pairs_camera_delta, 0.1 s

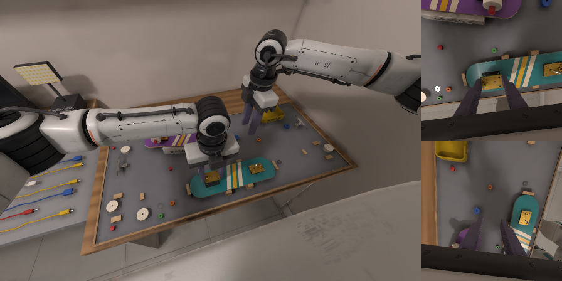R 137 -51 551, 0 62 79, 27 76 -59, 42. L 3 113 497, 0 61 79, 96 -22 17, 49. Base. Camera 1348, 0 -62 -79

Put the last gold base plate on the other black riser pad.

R: position x=+0 y=+0 z=+0 | L: position x=+0 y=+4 z=+5 grip=-10 | base forward=+0 left=+0 turn_left=+0.0
